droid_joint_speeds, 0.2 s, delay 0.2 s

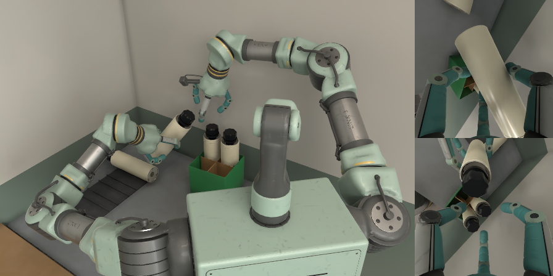R joints 122 6 -112 69 -86 79 -119, 616 30 1075, 32 18 -93, 86 -46 21, 70, tips 0 -43 147, 37 21 146, -38 22 146. L joints 63 44 -47 102 -128 80 33, 615 162 952, 50 -55 -67, 86 30 41, 62, tips 0 51 147, 29 -17 145, -27 -18 145. Torso joints 284. Base. Camera -463 166 1676, 83 -10 -54, -14 -99 -3

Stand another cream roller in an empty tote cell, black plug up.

[0.02, 0.01, 0.06, -0.02, 0.06, 0.03, 0.05, 0.50, 0.000, 0.000, 0.000, 0.000, 0.000, 0.000, 0.000, 0.000, 0.000, -0.09, -0.04, 0.07, 0.11, -0.04, -0.05, 0.24, 0.67, 0.000, 0.000, 0.000, 0.000, 0.000, 0.000, -0.006, -0.005, 0.000, 0.000, 0.000, 0.000, 0.00]
